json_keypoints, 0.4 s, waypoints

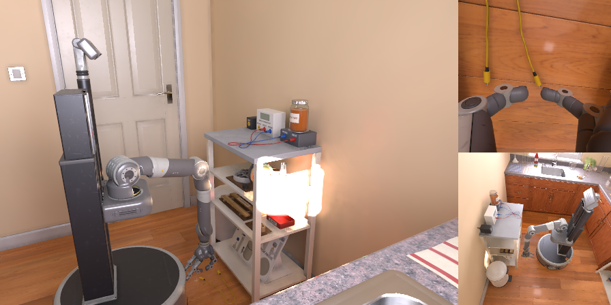R 444 172 68, -4 -1 -100, -98 -21 5, 18, tips 0 -22 158, 30 125 157, 0 20 160, -30 124 157. Base. Camera 68 -1358 1292, 32 90 -30, 94 -34 -1
{"arm": {"points": [449.7, 173.3, 187.9, 463.2, 176.2, 67.1, 425.7, 168.0, 68.9], "thumb": [0.0, -22.0, 157.6], "index": [30.3, 124.5, 156.7], "middle": [0.0, 19.7, 160.0], "ring": [-30.3, 124.5, 157.0]}, "base": [0.0, 0.0, 0.000]}

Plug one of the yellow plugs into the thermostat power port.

{"arm": {"points": [448.3, 164.7, 146.3, 461.7, 167.6, 25.5, 424.3, 159.5, 27.3], "thumb": [0.0, -21.9, 157.7], "index": [30.3, 124.6, 156.6], "middle": [0.0, 20.2, 160.0], "ring": [-30.3, 124.7, 156.7]}}
